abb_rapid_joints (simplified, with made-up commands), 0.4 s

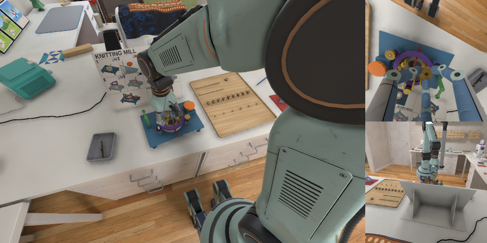R joints -22 7 108 -5 55 -59, 387 157 172, 0 0 -100, 11 99 0, 21, tips 0 -18 146, 17 10 146, -16 9 146. Torso joints 154. Camera 50 189 642, 53 -16 -83, -30 -96 0
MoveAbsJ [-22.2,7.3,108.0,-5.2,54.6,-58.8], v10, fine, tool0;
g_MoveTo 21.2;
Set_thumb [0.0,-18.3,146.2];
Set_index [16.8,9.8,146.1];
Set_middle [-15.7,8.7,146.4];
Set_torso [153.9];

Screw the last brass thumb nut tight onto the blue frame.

MoveAbsJ [-26.6,9.8,105.1,-5.9,55.2,-54.1], v100, fine, tool0;
g_MoveTo 6.2;
Set_thumb [0.0,-7.6,141.3];
Set_index [3.1,1.8,139.3];
Set_middle [-2.8,1.2,140.0];
